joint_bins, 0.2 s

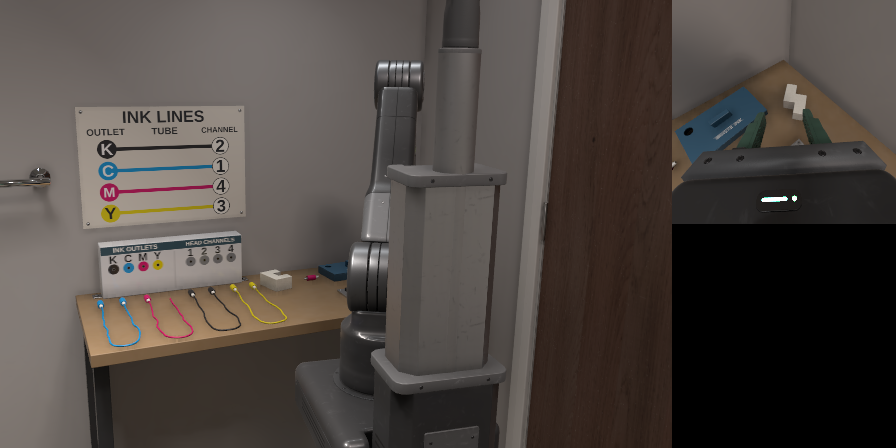R joints 24 51 74 112 -6 66, 714 -285 106, 69 -40 -60, -46 -89 7, 53. Torso joints 471. Base. Camera -938 379 569, 93 -28 -23, -28 -96 2

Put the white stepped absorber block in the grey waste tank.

131 144 100 176 107 97 122 128 128 128 128
